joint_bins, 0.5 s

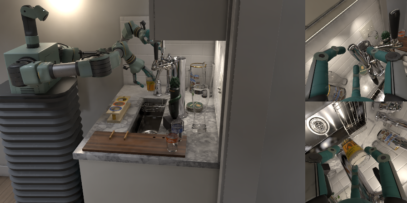R joints 96 6 -88 89 86 -85 85, 607 116 189, 56 29 -77, 69 36 63, 66, tips 0 -53 147, 32 14 152, -33 14 153. L joints 75 34 -37 97 82 -72 122, 685 125 392, 77 -59 -25, -61 -80 0, 61, tips 0 38 147, 33 -19 147, -33 -19 146. Torso joints 411. Base. Camera 681 -1472 678, -3 93 -37, 100 3 -2

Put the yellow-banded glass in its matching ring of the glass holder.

141 127 114 188 133 104 201 93 128 128 128 128 128 128 128 128 128 119 164 142 168 145 129 144 108 128 128 128 128 128 128 128 128 128 128 128 128 128
